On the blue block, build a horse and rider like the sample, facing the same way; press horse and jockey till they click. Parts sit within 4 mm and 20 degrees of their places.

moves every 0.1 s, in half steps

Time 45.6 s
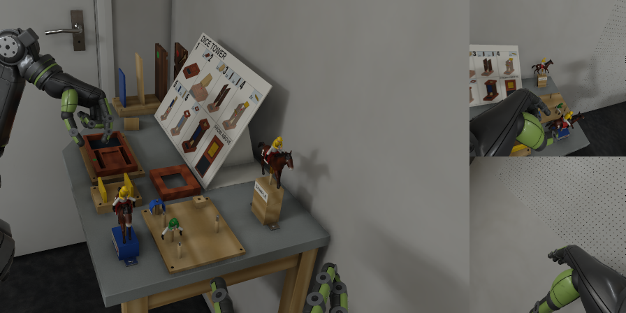C530 R519587335508487599593467488096t515488623i521606624m504606625r487607622l472604602e500662244 L444609441528574439409499457017t515476624i516431625m507456574r490460566l479461560e384641436

hold
hold
hold
hold
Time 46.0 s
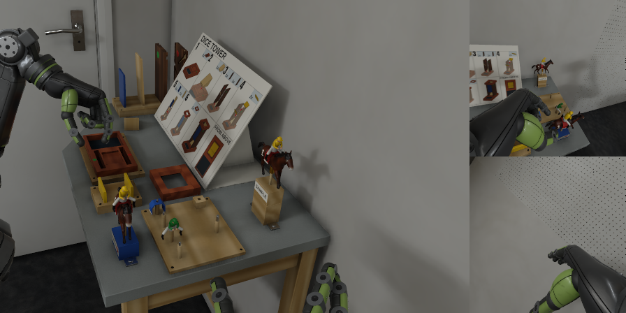C530 R519587335508487599593467488096t515488623i521606624m504606625r487607622l472604602e500662244 L444609441528574439409499458017t515476624i516431625m507456574r490460566l479461560e384641436

done
